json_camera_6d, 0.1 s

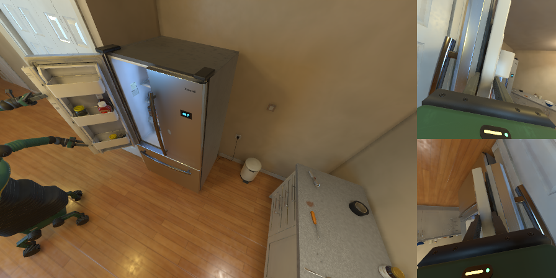R -1284 55 1472, 74 17 64, -37 -69 62, 30. L -1237 -340 1055, 92 -36 15, 37 69 -62, 38. Base. Camera 2131, 8 -68 -72
{"right": {"position": [-1.284, 0.055, 1.472], "rotation": [-0.555, 0.698, 0.452, -0.371, -0.694, 0.617], "gripper": 0.030}, "left": {"position": [-1.237, -0.340, 1.055], "rotation": [-0.115, -0.624, -0.773, 0.373, 0.694, -0.616], "gripper": 0.038}, "base": [0.000, 0.000, 0.000]}

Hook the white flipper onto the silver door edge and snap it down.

{"right": {"position": [-1.284, 0.057, 1.474], "rotation": [-0.562, 0.698, 0.445, -0.371, -0.693, 0.618], "gripper": 0.000}, "left": {"position": [-1.237, -0.339, 1.057], "rotation": [-0.106, -0.626, -0.773, 0.374, 0.695, -0.614], "gripper": 0.055}, "base": [0.000, 0.000, 0.000]}
